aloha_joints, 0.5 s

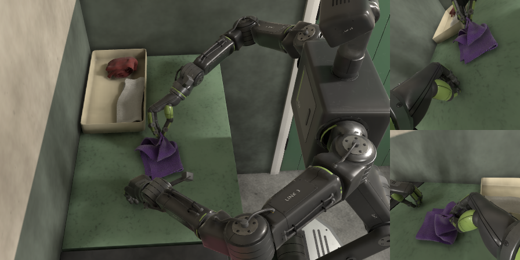R joints 53 54 -69 108 56 -29 68, 512 -96 923, 1 71 -71, 100 5 6, 0, tips 16 39 123, 22 52 125, 2 47 126, -12 47 122, -28 49 109. L joints 88 42 -110 88 102 -29 -19, 543 126 876, 4 -5 -100, -54 84 -6, 5, tips 15 -37 125, 21 -57 125, 4 -58 125, -12 -58 122, -28 -60 110. Torso joints 427. Base. Camera 402 836 1959, 0 -68 -74, -100 0 0
[1.541, 0.731, -1.919, 1.544, 1.775, -0.513, -0.329, 0.05, 0.015, -0.037, 0.125, 0.021, -0.057, 0.125, 0.004, -0.058, 0.125, -0.012, -0.058, 0.122, -0.028, -0.060, 0.110, 0.924, 0.934, -1.207, 1.877, 0.984, -0.511, 1.195, 0.00, 0.016, 0.039, 0.123, 0.022, 0.052, 0.125, 0.002, 0.047, 0.126, -0.012, 0.047, 0.122, -0.028, 0.049, 0.109, 0.427, 0.000, 0.000, 0.000]

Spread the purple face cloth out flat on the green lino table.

[1.546, 0.731, -1.905, 1.540, 1.796, -0.550, -0.356, 0.44, 0.013, -0.008, 0.124, 0.021, -0.074, 0.125, 0.004, -0.072, 0.125, -0.012, -0.073, 0.122, -0.028, -0.072, 0.110, 0.939, 0.937, -1.205, 1.889, 0.982, -0.541, 1.200, 0.00, 0.020, 0.071, 0.105, 0.019, 0.032, 0.115, 0.005, 0.036, 0.119, -0.012, 0.048, 0.122, -0.028, 0.050, 0.109, 0.427, 0.000, 0.000, 0.001]
